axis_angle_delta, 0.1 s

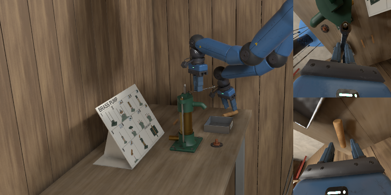R 463 -417 847, -20 -28 -94, 82 -57 0, 52. L 565 -98 1036, 0 0 -100, 76 -65 0, 13. Base. Camera 141 1584 1497, 37 -89 -27, -93 -37 -6

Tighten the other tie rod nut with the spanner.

right position: 0.0 0.0 0.0
left position: 0.1 0.2 0.1; rotation: 0.01 0.01 -1.00 0.5; gripper: 0.0
base: 0.0 0.0 0.0
